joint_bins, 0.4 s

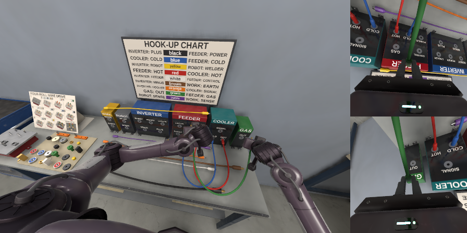R joints 13 31 -18 109 -13 -66 51, 618 -241 1097, 77 -12 -63, 15 99 0, 15. L joints 45 25 -67 107 19 -98 62, 576 76 1132, 70 27 -66, -35 94 0, 16. Torso joints 889. Base. Camera 135 26 1608, 71 24 -66, 32 -95 0

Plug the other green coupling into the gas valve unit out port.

146 112 147 61 67 179 108 0 93 99 163 84 111 181 91 0 128 128 128 128
